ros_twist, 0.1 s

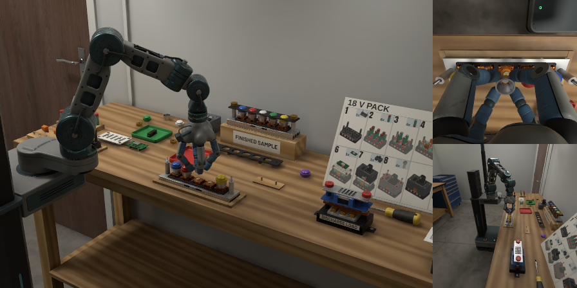R 318 -439 85, 0 0 -100, 71 71 0, 28, tips 0 -23 157, 24 0 156, 0 24 157, -23 0 157. Base. Camera -1007 -1400 875, 76 51 -40, 56 -83 0

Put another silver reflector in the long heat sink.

twist: {linear: {x: -0.003, y: 0.008, z: -0.016}, angular: {x: 0.00, y: 0.00, z: 0.00}}
gripper: {position: 0.013}
thumb: {thumb_x: 0.000, thumb_y: 0.000, thumb_z: 0.000}
index: {index_x: 0.000, index_y: 0.000, index_z: 0.000}
middle: {middle_x: 0.000, middle_y: 0.000, middle_z: 0.000}
ring: {ring_x: 0.000, ring_y: 0.000, ring_z: 0.000}
cmd_vel: {linear: {x: 0.000, y: 0.000}, angular: {z: 0.00}}
